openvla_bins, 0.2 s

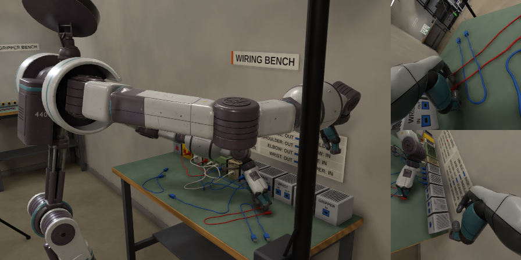R 496 79 1304, 22 94 25, 4 -27 96, 14, tips 24 34 133, 26 83 136, 9 55 93. L 284 329 1526, 29 90 33, -34 -22 91, 12, tips 24 -35 133, 26 -80 135, 9 -54 93. Base. Camera 739, -2 -96 -27

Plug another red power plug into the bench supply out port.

128 128 128 128 128 128 30 128 128 128 128 128 128 128 128 128 127 132 131 128 125 127 22 128 126 128 128 128 128 128 127 128 128 128 128
